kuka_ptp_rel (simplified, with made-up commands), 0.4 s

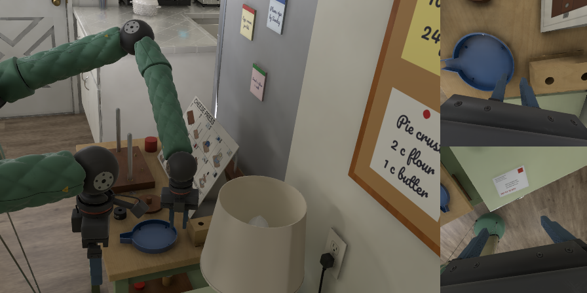R joints 20 116 -11 125 115 -85 26, 497 -549 303, 0 0 -100, 0 -100 0, 110. L joints 114 6 -123 98 -66 59 -20, 704 -157 64, -1 0 -100, 99 -14 -1, 28. Torso joints 591. Base. Camera 564 -1275 968, 19 86 -48, 98 -17 9

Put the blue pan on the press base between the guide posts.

R: PTP_REL {A1 -0.04, A2 -0.03, A3 0.00, A4 -0.06, A5 -0.01, A6 -0.01, A7 -0.04}
L: PTP_REL {A1 -0.20, A2 -0.05, A3 -0.12, A4 -0.05, A5 -0.16, A6 -0.12, A7 0.04}
